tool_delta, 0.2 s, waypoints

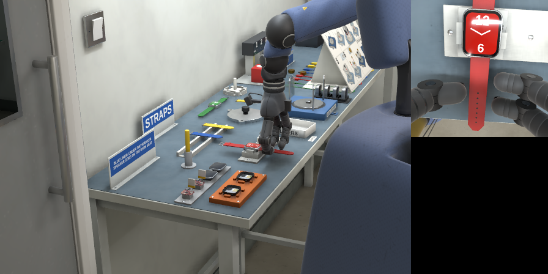R 168 738 1808, -1 100 -2, 44 2 90, 28, tips 0 -26 159, 15 25 160, -15 25 161. Base. Camera 768, -1 36 93, 100 3 0

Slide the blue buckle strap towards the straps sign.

R532502470499500522501t500500500i500500500m500500500 B500500500
